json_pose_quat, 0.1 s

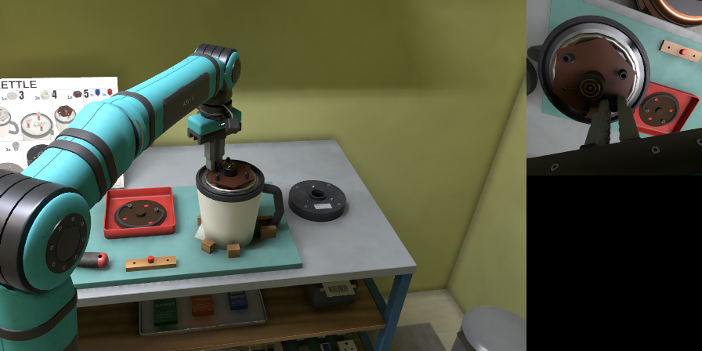R 419 -489 214, 0 0 -100, -11 99 0, 11. Base. Camera -412 10 811, 67 -51 -54, -57 -82 7
{"arm": {"position": [0.419, -0.489, 0.214], "rotation": [0.000, -0.057, 0.998, 0.000], "gripper": 0.011}, "base": [0.000, 0.000, 0.000]}

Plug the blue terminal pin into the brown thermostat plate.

{"arm": {"position": [0.419, -0.490, 0.206], "rotation": [0.001, -0.057, 0.998, -0.001], "gripper": 0.000}}
